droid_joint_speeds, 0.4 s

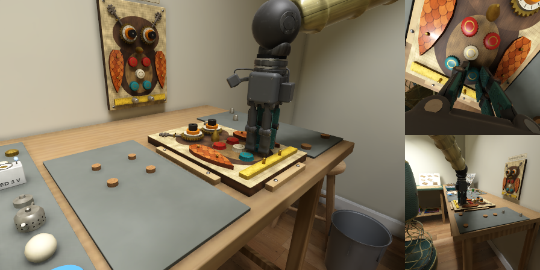R joints 139 50 45 130 -70 -69 50, 550 -215 827, 0 0 -100, 24 -97 0, 25. Torso joints 426. Camera 288 202 1008, 69 -64 -34, -67 -74 3

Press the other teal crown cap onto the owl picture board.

[-0.04, -0.01, -0.04, 0.01, -0.06, 0.06, 0.02, 0.87, 0.000]
